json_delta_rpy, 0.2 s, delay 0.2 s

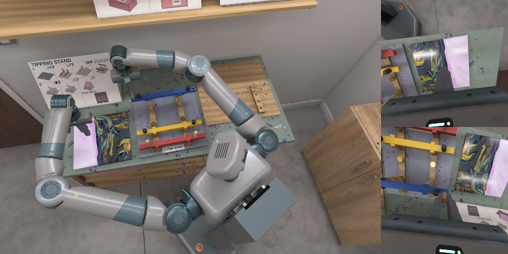R 702 45 216, 0 0 -100, 46 89 0, 16. L 659 336 184, 0 0 -100, 46 89 0, 0. Base. Camera -43 283 1228, 35 -30 -89, -63 -77 1

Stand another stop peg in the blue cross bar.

{"right": {"position": {"x": -0.7, "y": -1.1, "z": -0.2}, "grip": 0.00}}
